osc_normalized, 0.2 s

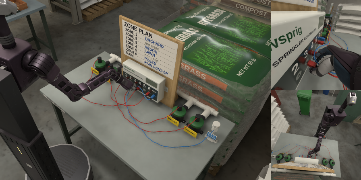R 515 -420 113, 56 -9 -82, -23 -97 -6, 24, tips 13 21 105, 19 58 105, 5 57 105, -8 34 55, -18 33 50. Base. Camera -534 -976 1232, 64 33 -70, 45 -89 0

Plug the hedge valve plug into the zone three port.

[0.006, 0.002, -0.006, 0.006, -0.012, -0.028, 0.39, 0.000, 0.000, 0.000, 0.000, 0.000, 0.000, 0.000, 0.000, 0.000, 0.000, 0.000, 0.000, 0.000, 0.000, 0.000, 0.000, 0.000, 0.000]
